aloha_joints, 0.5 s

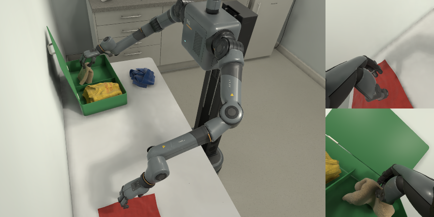R joints 10 53 -28 60 -26 10 83, 633 -482 108, 42 3 -91, 90 6 42, 7, tips 16 39 121, 25 62 124, 6 62 124, -14 58 122. L joints 22 60 -35 70 65 -34 3, 613 496 91, 0 0 -100, -100 5 0, 46, tips 17 -16 124, 26 -78 125, 6 -78 125, -15 -78 121. Torso joints 747. Base. Camera 724 977 1106, -30 -65 -70, -93 38 5
[0.381, 1.039, -0.611, 1.224, 1.134, -0.601, 0.055, 0.48, 0.017, -0.016, 0.124, 0.026, -0.078, 0.125, 0.006, -0.078, 0.125, -0.015, -0.078, 0.121, 0.179, 0.920, -0.483, 1.050, -0.446, 0.169, 1.444, 0.07, 0.016, 0.039, 0.121, 0.025, 0.062, 0.124, 0.006, 0.062, 0.124, -0.014, 0.058, 0.122, 0.747, 0.000, 0.000, 0.000]

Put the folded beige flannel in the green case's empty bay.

[0.382, 1.039, -0.611, 1.223, 1.134, -0.601, 0.055, 0.48, 0.017, -0.016, 0.124, 0.026, -0.077, 0.125, 0.006, -0.079, 0.125, -0.015, -0.079, 0.121, 0.096, 0.986, -0.521, 1.132, -0.439, 0.140, 1.490, 0.00, 0.019, 0.049, 0.118, 0.024, 0.053, 0.121, 0.006, 0.057, 0.122, -0.014, 0.058, 0.121, 0.747, 0.000, 0.000, 0.000]
